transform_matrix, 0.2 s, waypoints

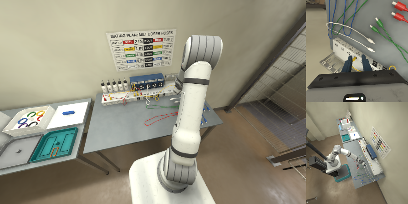R 581 -299 158, 42 -34 -84, -30 82 -49, 28. Base. Head -17 47. Camera -1 126 747, 65 -20 -73, -29 -96 0
matrix: -0.854 -0.305 0.421 0.581 -0.461 0.819 -0.342 -0.299 -0.241 -0.487 -0.840 0.158; gripper: 0.028
base: 0.000 0.000 0.000
head: -0.299 0.821

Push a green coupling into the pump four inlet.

matrix: -0.825 -0.510 0.244 0.564 -0.563 0.706 -0.429 -0.287 0.047 -0.491 -0.870 0.150
head: -0.298 0.818
